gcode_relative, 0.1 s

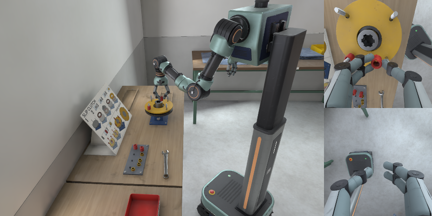R 363 -322 1040, 0 0 -100, 0 -100 0, 22, tips 0 -20 145, 12 19 146, -12 19 147. L 473 299 1035, -1 0 -100, -74 -68 0, 13, tips 0 15 145, 12 -16 147, -12 -15 146. Base. Camera -502 1142 1699, 66 -56 -50, -67 -74 -4

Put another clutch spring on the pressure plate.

T1 G91 G1 X0.0 Y-0.4 Z-0.1 A0.0 B0.0 C0.0 S21.9
T2 G91 G1 X8.1 Y-20.4 Z0.1 A0.0 B0.0 C0.0 S0.6
